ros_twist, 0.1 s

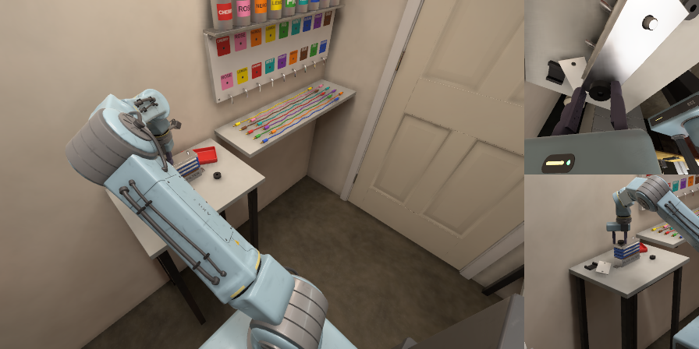R 642 -68 119, 0 0 -100, -71 -70 0, 39. Base. Camera -1 127 635, 52 -50 -69, -70 -72 0

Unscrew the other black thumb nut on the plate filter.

twist: {linear: {x: 0.000, y: 0.000, z: 0.000}, angular: {x: 0.00, y: 0.00, z: 0.00}}
gripper: {position: 0.000}
cmd_vel: {linear: {x: 0.000, y: 0.000}, angular: {z: 0.00}}
